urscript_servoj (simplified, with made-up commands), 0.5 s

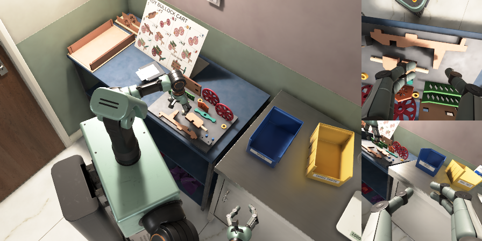R joints -35 30 121 93 -30 -11, 400 -174 177, 69 66 -29, 71 -56 42, 34, tips 0 -26 145, 12 25 146, -12 25 146. L joints -3 41 101 43 -90 -55, 423 420 89, 8 -3 -100, -47 88 -7, 60, tips 0 57 145, 12 -20 147, -12 -20 147. Torso joints 829. Base. Camera 4 -401 1367, 25 50 -83, 89 -45 0
right: servoj([-0.6123, 0.5156, 2.1077, 1.6200, -0.5167, -0.1966])
right: rq_move(187)
right: set_thumb([0.000, -0.026, 0.145])
right: set_index([0.012, 0.025, 0.146])
right: set_middle([-0.012, 0.025, 0.146])
left: servoj([-0.0549, 0.7174, 1.7677, 0.7423, -1.5778, -0.9528])
left: rq_move(134)
left: set_thumb([0.000, 0.057, 0.145])
left: set_index([0.012, -0.020, 0.147])
left: set_middle([-0.012, -0.020, 0.147])
set_torso([0.829])
set_base([0.000, 0.000, 0.0000])

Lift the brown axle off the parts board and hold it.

right: set_index([0.012, 0.025, 0.147])
right: set_middle([-0.012, 0.025, 0.147])
left: servoj([-0.0128, 0.6401, 1.7457, 0.6656, -1.6190, -1.3594])
set_base([0.000, 0.000, 0.0001])
